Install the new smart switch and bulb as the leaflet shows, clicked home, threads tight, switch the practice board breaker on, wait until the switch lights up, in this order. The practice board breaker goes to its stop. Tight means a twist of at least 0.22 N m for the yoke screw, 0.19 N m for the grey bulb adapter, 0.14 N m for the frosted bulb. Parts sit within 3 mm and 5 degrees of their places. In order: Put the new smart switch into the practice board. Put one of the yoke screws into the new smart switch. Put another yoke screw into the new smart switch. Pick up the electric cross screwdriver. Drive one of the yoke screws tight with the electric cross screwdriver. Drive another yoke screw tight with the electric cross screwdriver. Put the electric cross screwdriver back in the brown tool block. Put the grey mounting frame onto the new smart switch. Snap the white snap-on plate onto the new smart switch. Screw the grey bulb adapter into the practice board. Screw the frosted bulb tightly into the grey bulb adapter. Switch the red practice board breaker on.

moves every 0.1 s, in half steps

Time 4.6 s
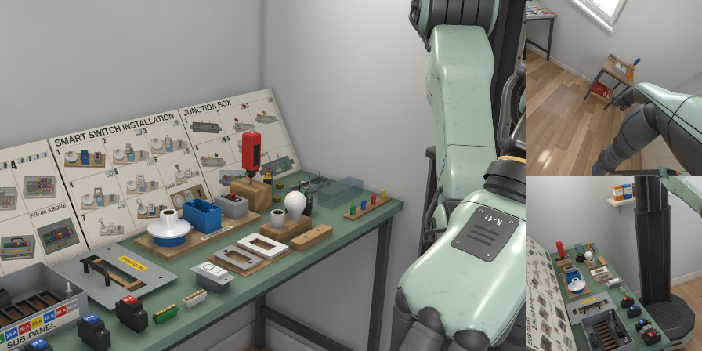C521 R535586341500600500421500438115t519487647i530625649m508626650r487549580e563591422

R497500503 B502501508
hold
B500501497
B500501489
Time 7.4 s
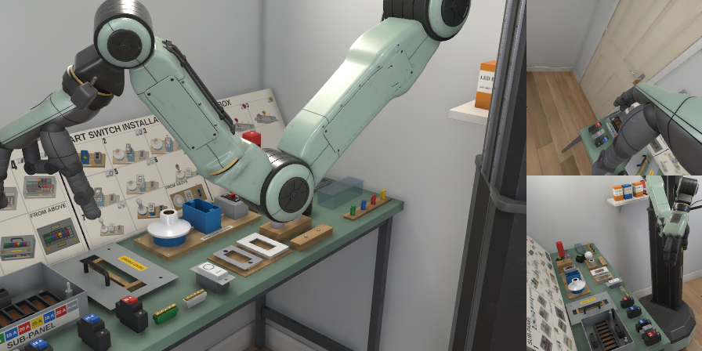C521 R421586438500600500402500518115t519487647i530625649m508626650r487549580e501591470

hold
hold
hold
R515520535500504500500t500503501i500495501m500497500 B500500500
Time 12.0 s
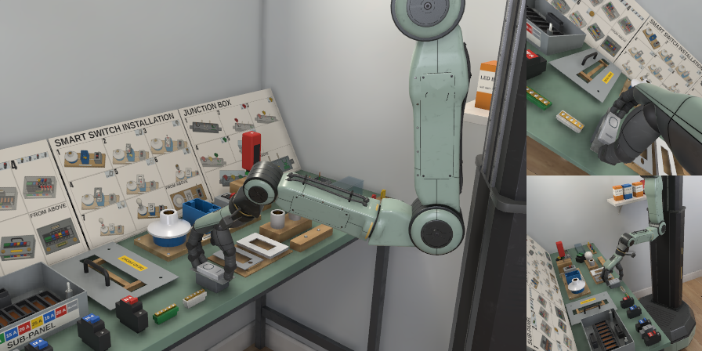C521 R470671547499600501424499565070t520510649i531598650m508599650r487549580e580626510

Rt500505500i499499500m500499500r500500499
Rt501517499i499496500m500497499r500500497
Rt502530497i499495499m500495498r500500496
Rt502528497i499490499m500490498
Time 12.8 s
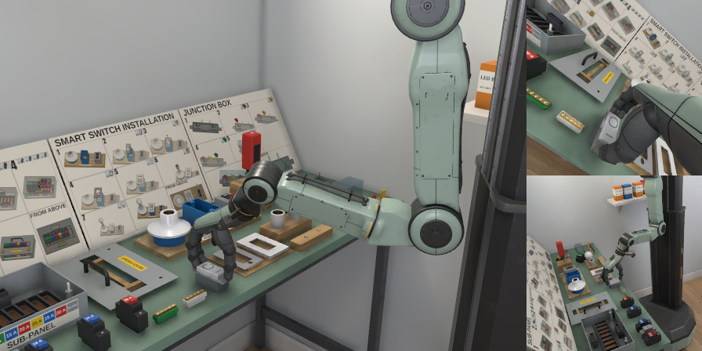C521 R470671547499600501424499565068t519511649i531598650m509598650r487549573e580626510

Rt503529496r500501497
R499482502
R498452504i498487499r500501497
R497428512
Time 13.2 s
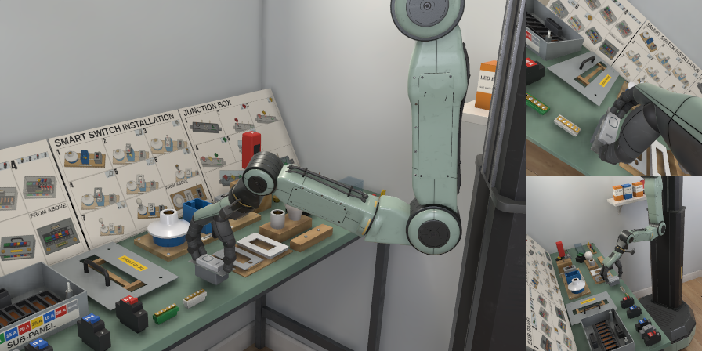C521 R470664548499600501424499565068t519511649i531597650m509598650r487550570e579626511

R494418524r500501497
R490424544
R483438569
R479458589
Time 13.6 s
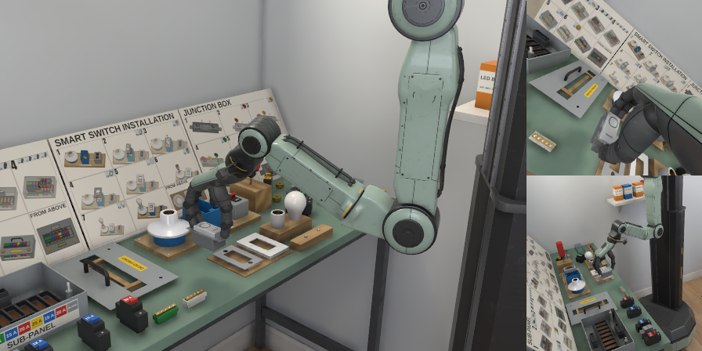C521 R467649560499600500424499565068t519511649i531598650m509598650r487551567e569627512

R475480603
R475492609
R476496612502502501500
R476498612
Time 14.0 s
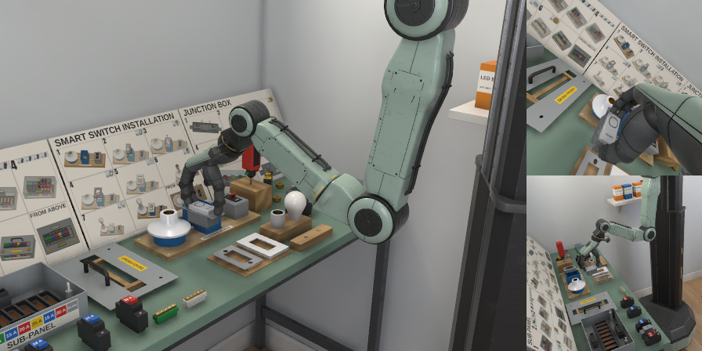C521 R462647584499600500425499566068t519511649i531598650m509598650r487551567e555626521

R474500611
R473500613502502501500
R474500611t504529496m499487498r499501500
R478504595
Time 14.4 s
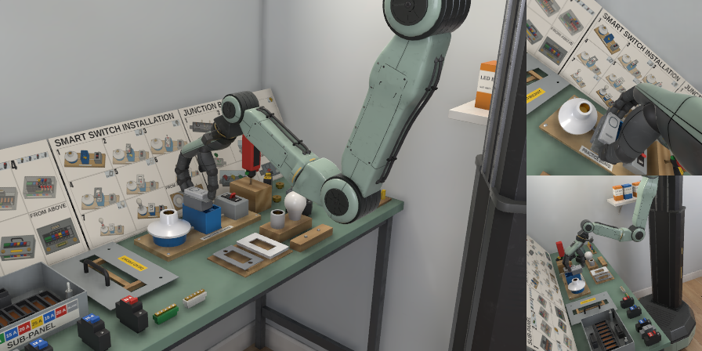C521 R457648605499600500425500566068t519511649i531598650m508598650r487551567e543622535

R485514570
R490516539
R494508513
hold
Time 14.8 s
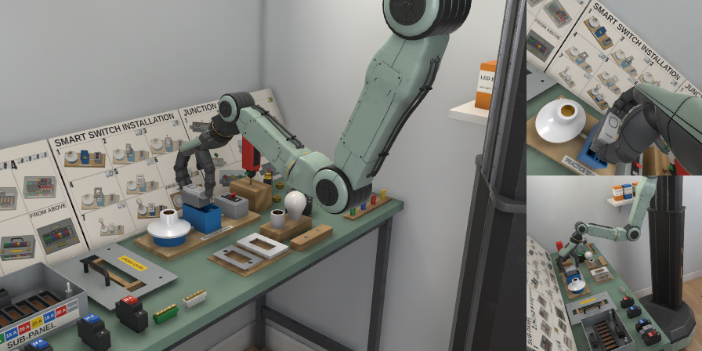C521 R455650616499600500425499566068t520511649i531598650m508598650r486552567e539620541

R501500498
hold
R507502503502502501500
R520504509503502499500
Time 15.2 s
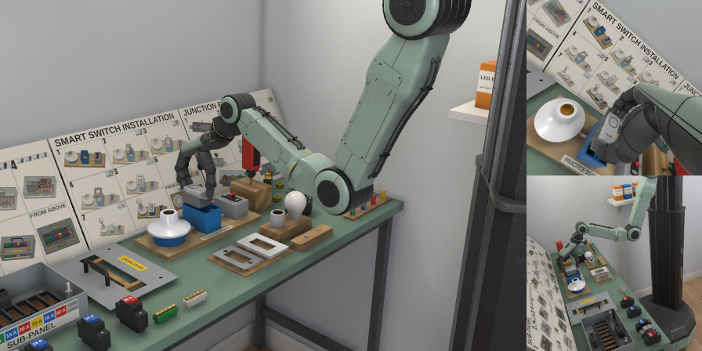C521 R456651616499600501426498567068t520511649i531598650m508598650r486552567e539620540

R522504510
hold
R502506501
R500516500
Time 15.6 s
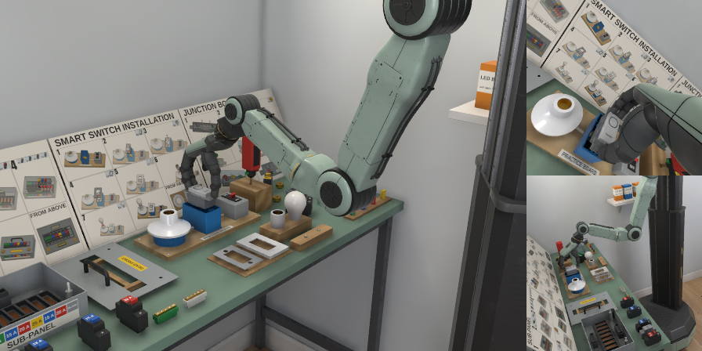C521 R459652617499600502426498567068t520511649i531598650m508598650r486552567e541620540

R500524500
R500524500
R501518498
hold
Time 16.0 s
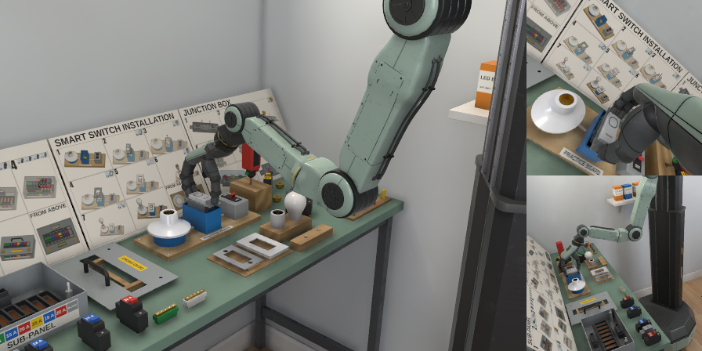C521 R459656617499600502426498567068t520511649i531598650m508598650r486552567e542621539

Rt501529496i500487499
hold
R500500500
R500508500
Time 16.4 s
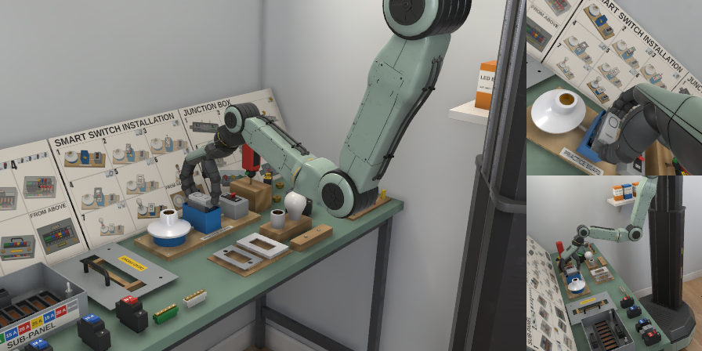C521 R459657617499600502426498567068t519511649i532597650m508598650r486552567e542621539

R500522500
R500530500
R500528500
R501530498
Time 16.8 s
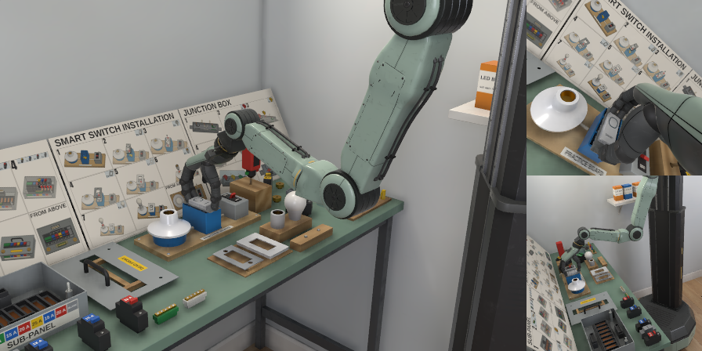C521 R458660617499600502426498567068t519510649i532597650m508597650r486552567e542621538

R501540498
R501544498
R503544499497500497500
hold
hold
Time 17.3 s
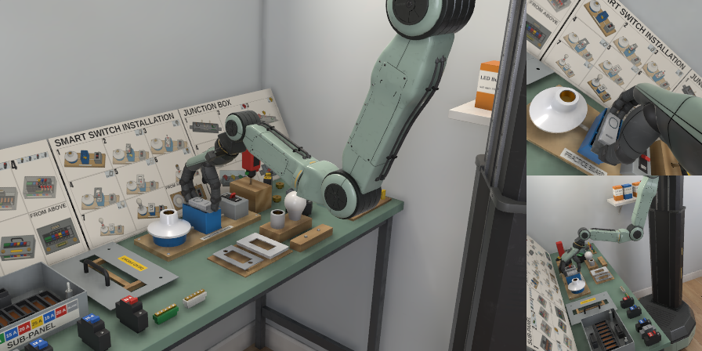C521 R458661618497600503426496567068t519509649i532596649m508596649r486552567e542621538

R503530497
R503516497
R503504499
R503492499
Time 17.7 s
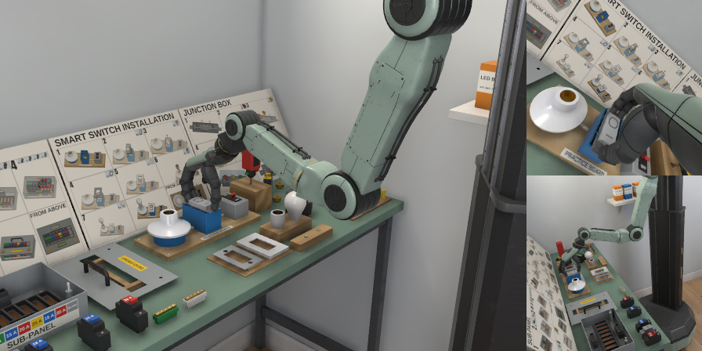C521 R458661618498600502426497567068t519510649i532596650m508597649r486552567e543622538

R501490498
R501490498
hold
hold
R500494500i498488499
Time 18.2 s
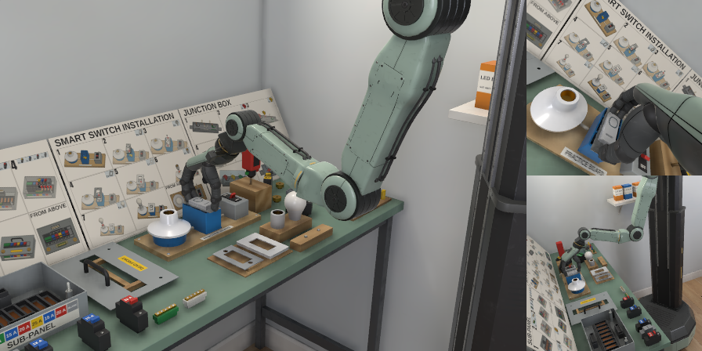C521 R458660617498600503426496567068t519510649i532597650m508598650r486552567e543622537

R500498500t501521498i498493499m500493498r501499503
Rt501507500i499502500m500501500r501499506
R500494500t500497500i499508500m500507500r501496509
R500478500t500496500i500508500m500508500r500497508
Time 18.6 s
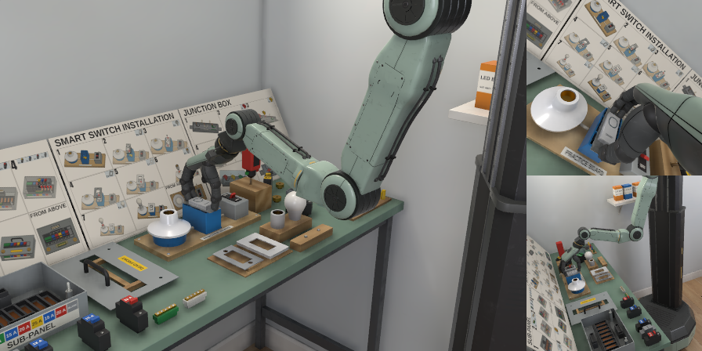C521 R458659617498600502426497567073t519510649i531602650m508602650r487549575e543621538

R500464500t500495500i500507500m500507500r500499506
R501460498t500497500i500502500m500503500r500500504
R501460498
R500476500r500500501
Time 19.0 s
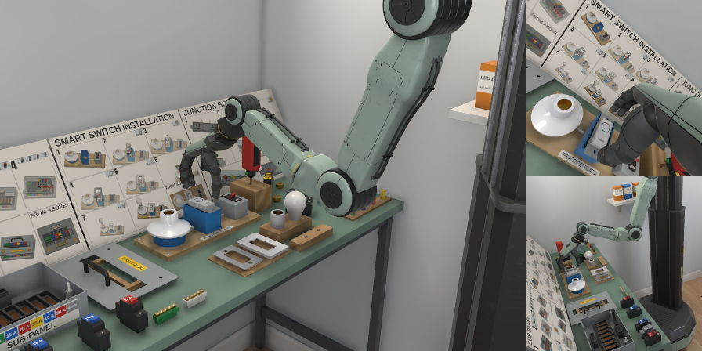C521 R458651617499600502426498567081t519506649i531606650m508606650r487548580e541621540

R500494500m500499500
hold
R500500500
hold
Rt501498500i499503500m499494499
Rt500493501i495509501m498474489
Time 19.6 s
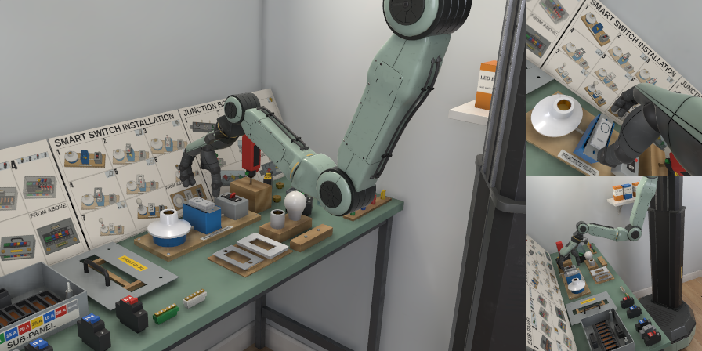C521 R459650617499600502426498567081t519506649i530606650m508605649r487548580e541620540

Rt500486500i492516500m498452464
Rt500484498i492515498m500456453
Rt500488498i493509498m501475454
Ri497503499m501493478
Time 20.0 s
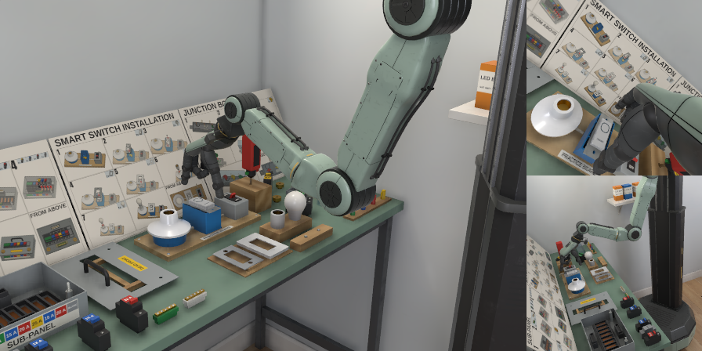C521 R459650617499600502426498567080t519489648i521622650m507554602r487548580e541620540

Ri498503499m501497491
Rm500500495
R505500498500504500500t500502501i499493502
R537502490500520500500t501505501i500490501
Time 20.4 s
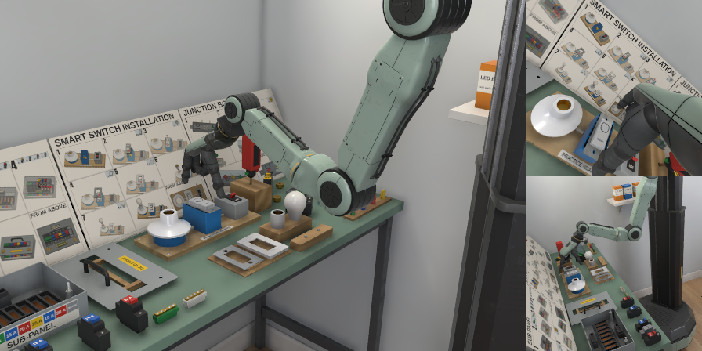C521 R459650617499600502426498567082t519487647i520624649m508552591r487548580e541620540

R570504480498536499500t500508501i500489501
R594504475500550500500t500511501i500491500
R606504472500556500500t500510501i500492500
R609508471498558499500t500507500i500490500
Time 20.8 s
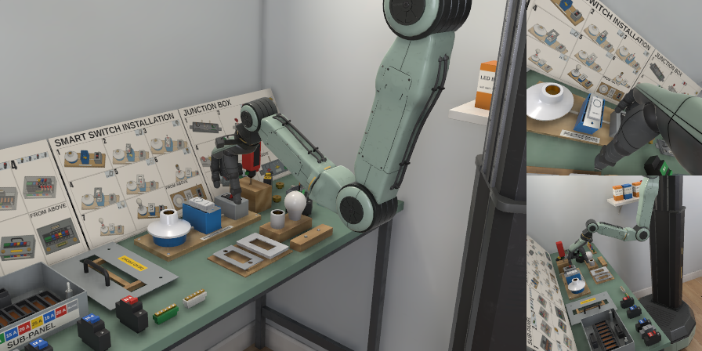C521 R478651612499600501454498589063t519499650i519609650m508553589r487548580e552625528

R608508473498560499500t500505499i500490496
R608508473499560497500t500507499i500490491
R609506471499560497500t500509499i501491486
R609506471499560497500t500508497i502492484
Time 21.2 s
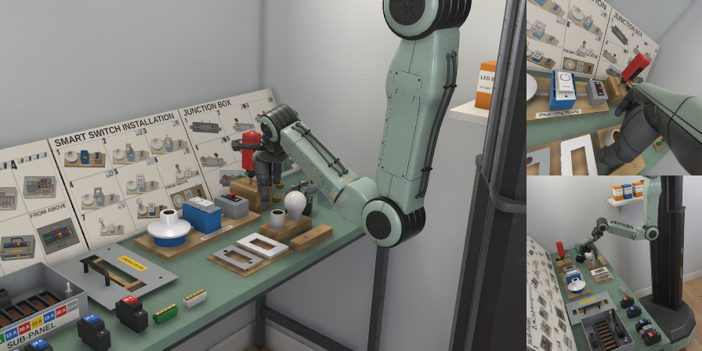C521 R501653606498600501497499600048t520507649i520595641m508553589r487548580e563627516

R609510471499558497500t500509492i502491489
R601522474499554497500t501510484i502491494
R588536479499548497500t502510483i501490499
R561554485499534497500t502509488i501490500
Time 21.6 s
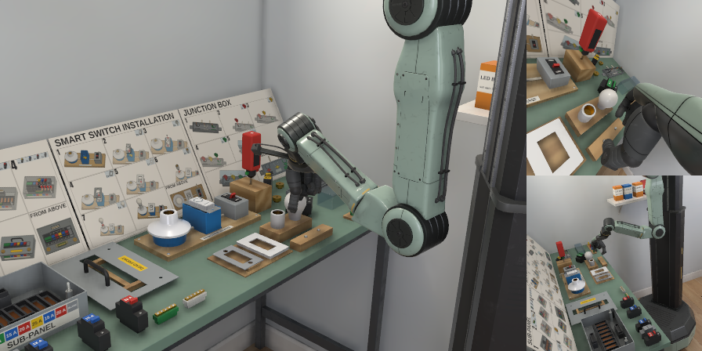C521 R523657600499600501537500593029t521520634i523583630m508553589r487548580e570626508

R537566490499520497500t501509494i500495500
R518566495499510497500t501510498i501495500
R504554500
R500532500t500506500
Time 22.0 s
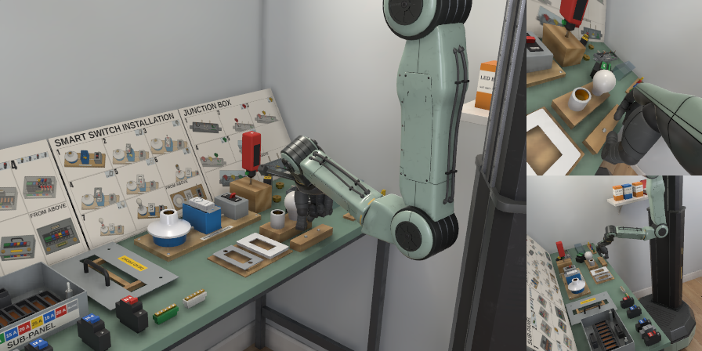C521 R528671599500600500546500589014t522531629i524577631m508553589r487548580e573626504

Rt500502500
Rt500502500
Rt500503500
R500502500t500501499i500498499
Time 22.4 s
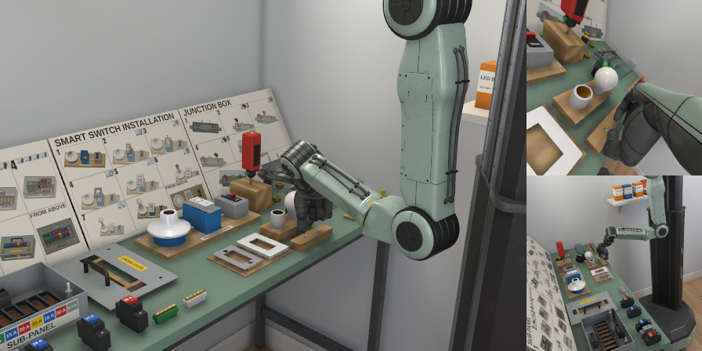C521 R528672599500600500546500589010t522535629i524576631m508553589r487548580e573626504

R500516500t500501500i499500500
R502530501i500499500
R502534501t500501500i500501500
R500530500t500501500
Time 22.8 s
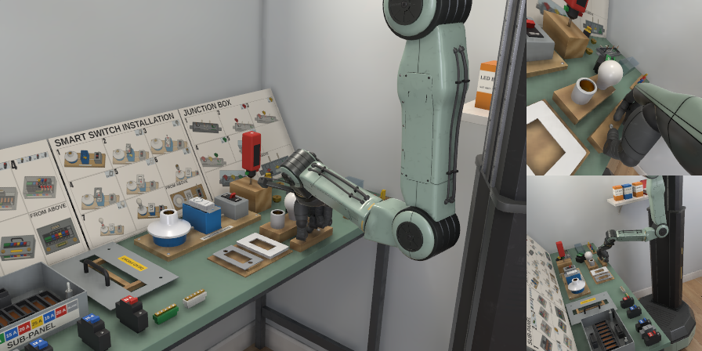C521 R528678599500600500546500589009t522536629i524575631m508553589r487548580e573626504

R498518499
hold
R501504498
Rt500501500i500499501
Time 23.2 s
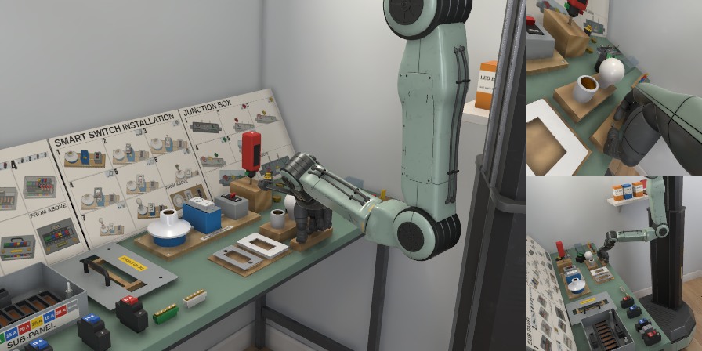C521 R528679599500600501546500589008t522537628i524575630m508553589r487548580e574626504

Rt500503499i500497500m500500498r500501497
Rt500504498i500496499m500500496r500500496
hold
Rt500502500m500500496r500500497
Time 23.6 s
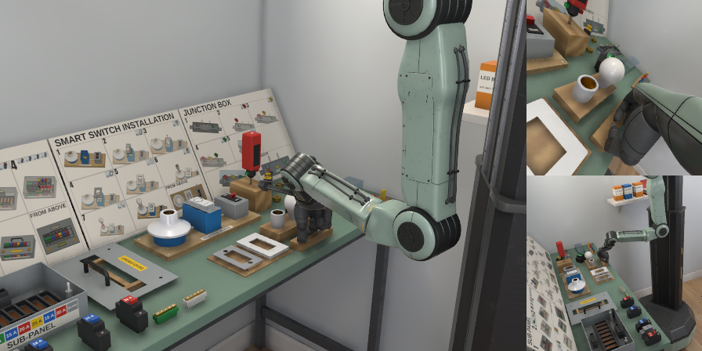C521 R528679599500600501546500589003t522540627i524572629m508553586r487548576e574626504

Rm500500496r500500497
Rr500500497
Rt500501500i500499501m500500496r500500497
Rt500502500i500498501m500500496r500501497
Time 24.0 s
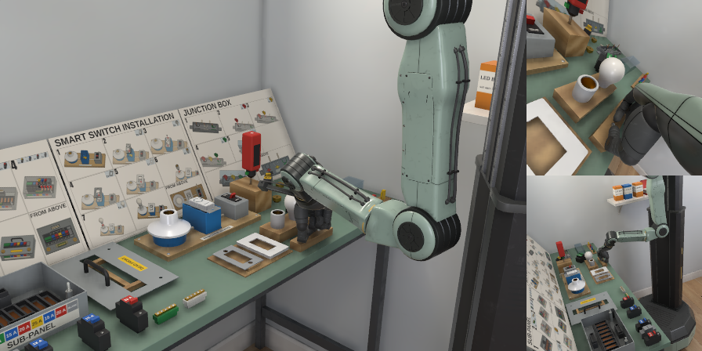C521 R528679599500600501546500589002t522541627i524571629m508553581r487549572e574626504

R500494500r500501497
R498488499i500498500m500501497
R498482499t500502500i500498500r499501498
R500474500r499502499
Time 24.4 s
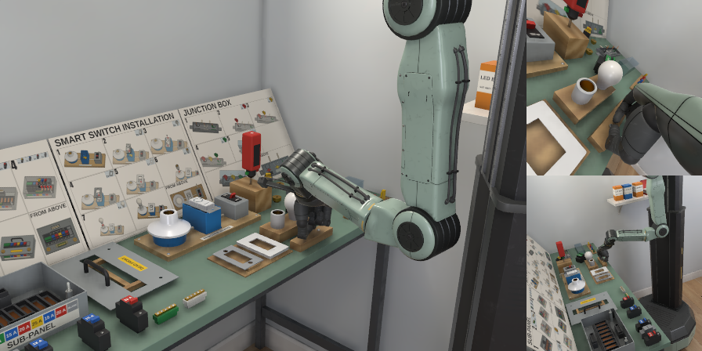C521 R528677599500600500546500589000t522543627i525569629m508554577r487550570e574626504

R500454500t500501501i500499501m500499512r500499510
R497432501t500503501i500497501
R495446502500502500500t500503501i500496501
R496480500t500504501
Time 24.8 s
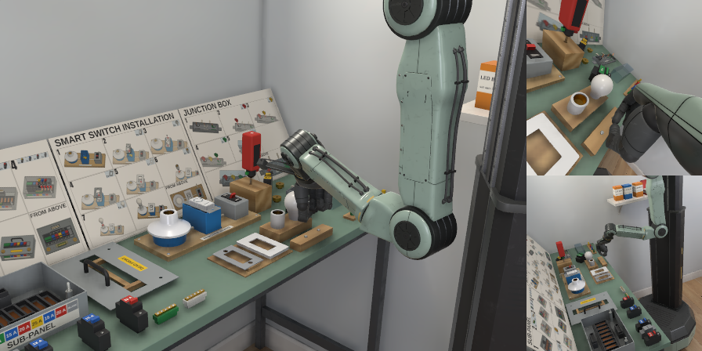C521 R527666599500600501546500589000t522546628i525566631m508552589r487549579e572626505

Rt500504500i501496500
Rt500499500i500499500
Rt500500499i500499499
R500508500t500497499i500502499
R502514501t500494500i499506500
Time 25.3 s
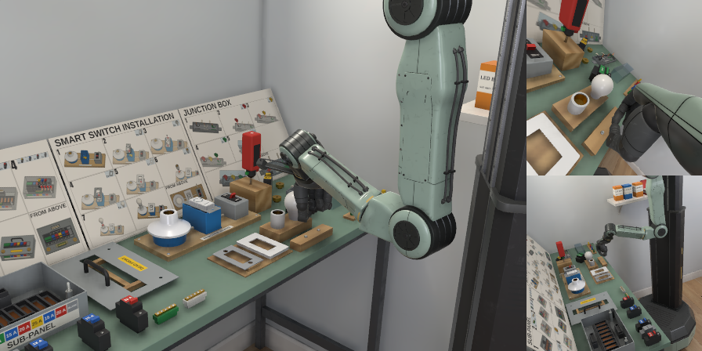C521 R527666599500600500546500589000t522547628i525565630m508553589r487549580e572626505

R503518499t500491500i499509500
R501518498i499508500
R500518500
R502518501500498500500
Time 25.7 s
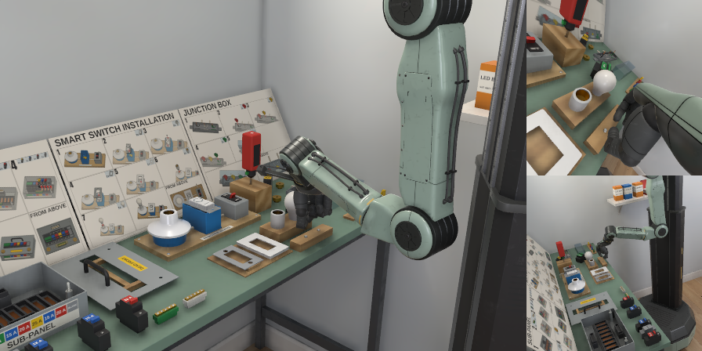C521 R527670599500600500546500589006t522539628i524574630m508553589r487549580e573626505

R502516501
R502514501
R501510498
R501504498
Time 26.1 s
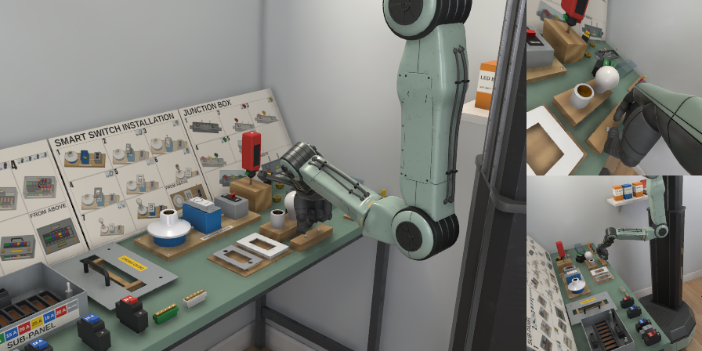C521 R528673599500600500546500589006t522538628i524574630m508553589r487549580e573626504

hold
hold
R500512500
R500524500
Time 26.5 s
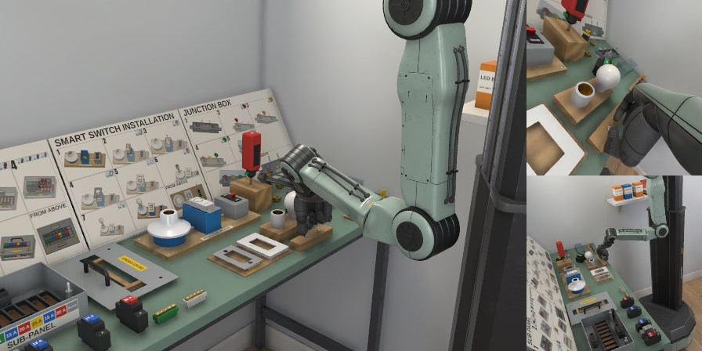C521 R528675599500600500546500589006t522538628i524574630m508553589r487549580e573626504

R500526500
R500524500
R500516500
hold
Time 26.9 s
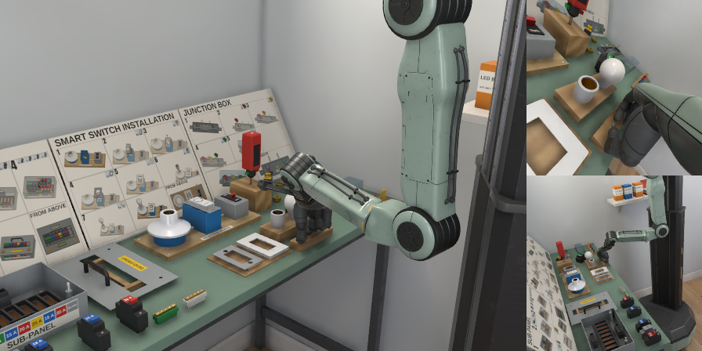C521 R528679599500600500546500589006t522538628i524574630m508553589r487549580e574626504

hold
Rt500502500i500500501
Rt500505500i500496501
hold
Ri500496501
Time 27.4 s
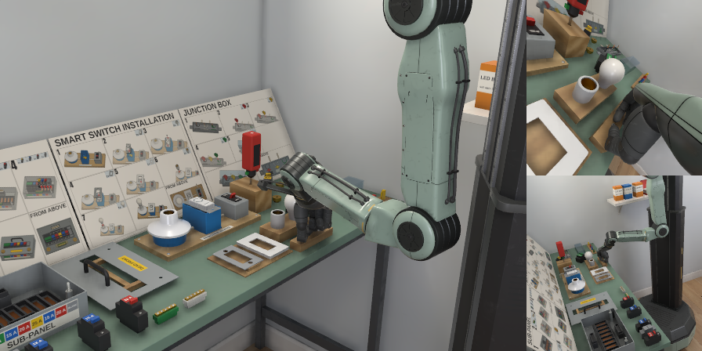C521 R528679599500600501546500589000t522542628i524571630m508553589r487549580e574626504

Rt500502501i500496501
Rt500502501i501496501
Rt500503500i501496500
R499502497498500499500t500504500i501496501
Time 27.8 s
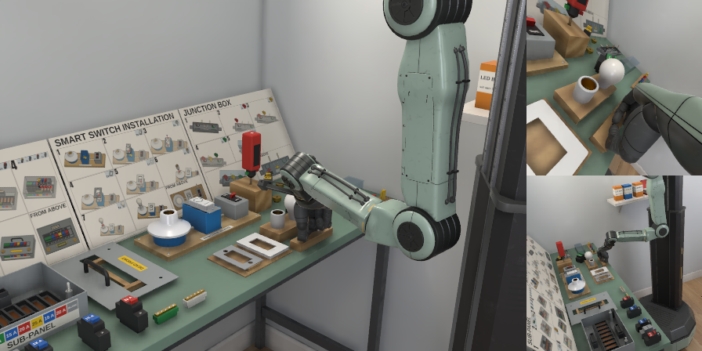C521 R528679599500600501546500589000t522544629i525567630m508553589r487549580e574626504

Rt500500499i499500500
Rt500502499i500498499m500500499r500500498
Rt501502498i500497498m500500496r500500496
Rt501503499
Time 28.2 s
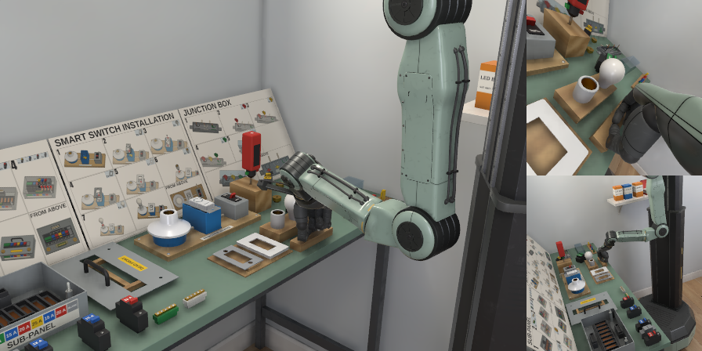C521 R528679599500600500546500589000t522545628i525567630m508553587r487549577e574626504

Rm500500496r500500496
Rm500500496r500500497
Rm500500496r500500497
Rm500500496r500501497
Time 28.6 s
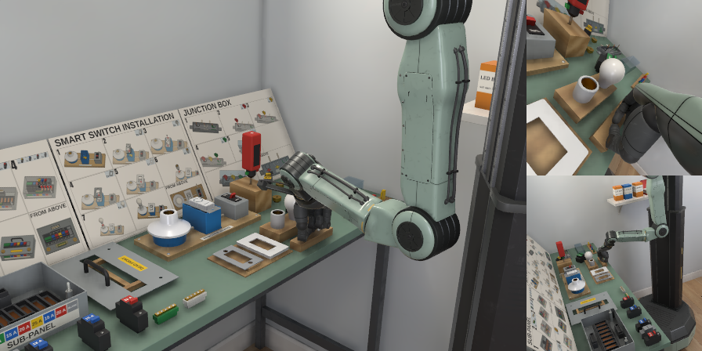C521 R528679599500600500546500589000t522545628i525567630m508553582r487549573e573626504

R500496500
R500488500m500500497r500501497
R500480500
R500474500
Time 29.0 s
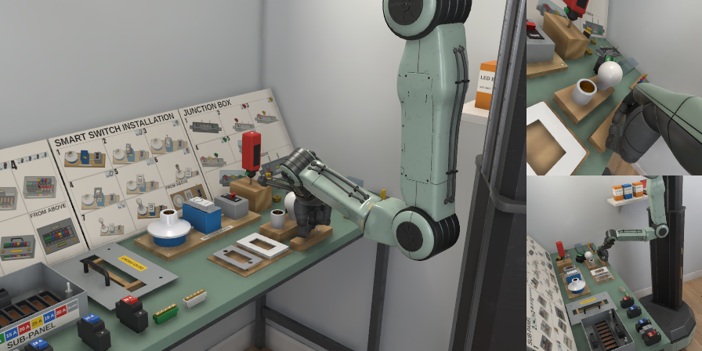C521 R528676599500600500546500589000t523545629i525566630m508553579r487550570e573626504

R500454500
R497432501
R481420503500502500500
R460424507500506500500
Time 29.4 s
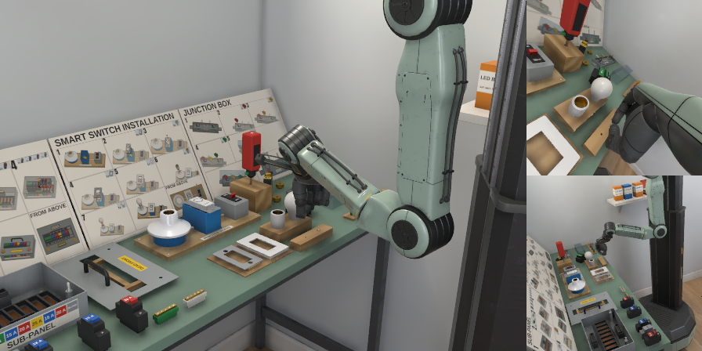C521 R525661599499600501547500588000t523545629i525566630m508553579r487550570e571626507

R429444513498512499500
R401466518498518499500
R382484521498520499500
R375494522498520499500
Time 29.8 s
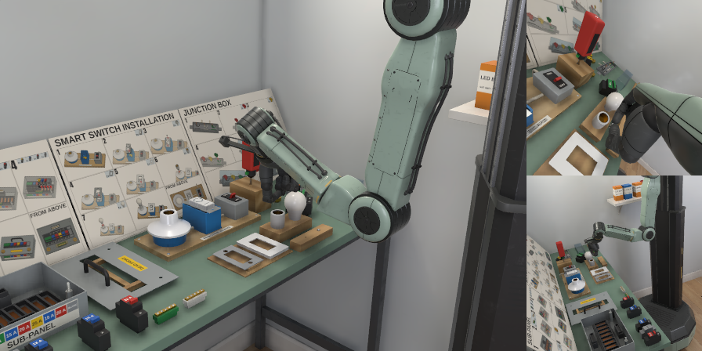C521 R503655603500600500558500581000t523545629i525566630m508553579r487550570e555626522

R375498522500522500500
R378498521499522502500
R385498520499518502500
R394498519499516502500
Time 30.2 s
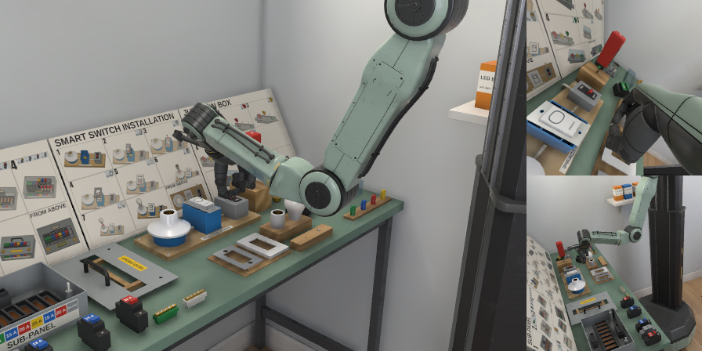C521 R477655608501600500570499571000t523545629i525566630m508553579r487550570e531618536

R417512514499514502500
R446532509499508502500
R474534504499504502500
R493516501
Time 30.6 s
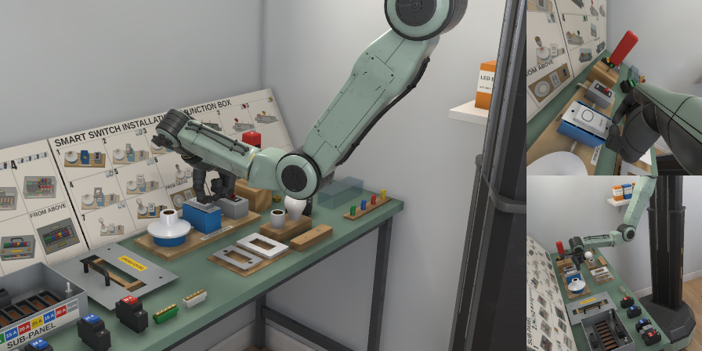C521 R467660610501600500575500566000t523545629i525566630m508553579r487550570e519612542

hold
Rt500502499r500501500
Rm500500502r500500501
R502502501r500500502
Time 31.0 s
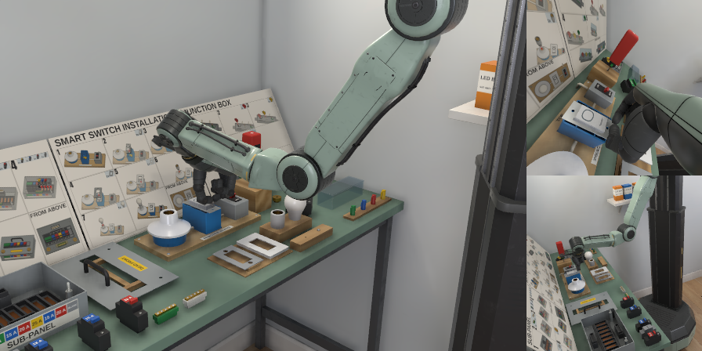C521 R467660610500600500574500567000t523545629i525566630m508553579r487550570e520612541

R502506501m500500503r500499503
R502512501502500501500
R502516501
R501516498
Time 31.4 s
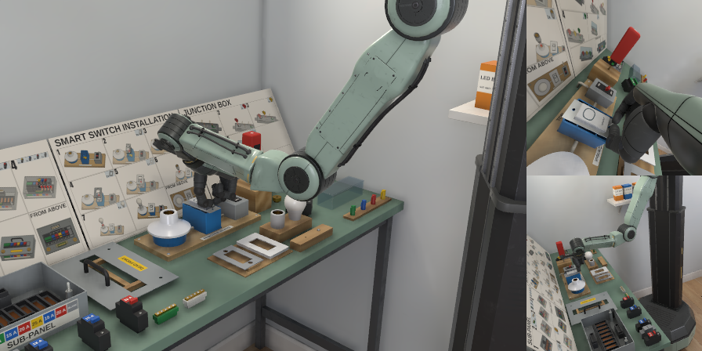C521 R467663610500600500574500567000t523545629i525566630m508553582r487549573e520612541

R501516498
R500510500
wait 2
Rt500501500i500499500
R500500500
Rt500499500i500501500
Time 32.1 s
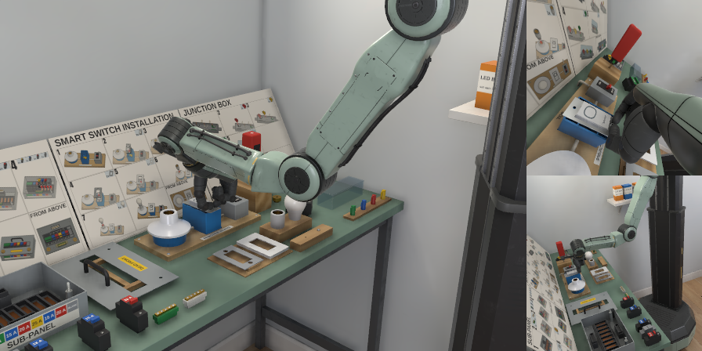C521 R467664610500600501575500567000t522545629i525566630m508553582r487549573e521613541

hold
Rt500498500i500502500
R502494501t500498500
R511466500500498500500t500496500i499505500m500500502r500500501
R526440500500496500500t500494500i499508500m500500503r500499504
